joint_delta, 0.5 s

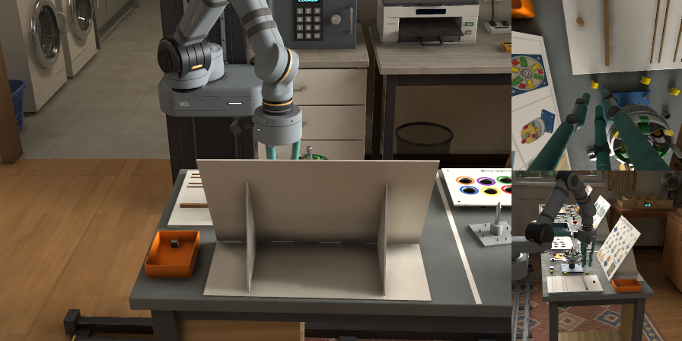R joints 1 -45 32 113 -10 40 -96, 465 237 857, 1 0 -100, -77 -64 -1, 28. Torso joints 720. Base. Camera 1819 334 1593, -89 -10 -45, -9 100 -4

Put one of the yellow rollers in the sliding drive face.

R541476522495504480499500 B500500500
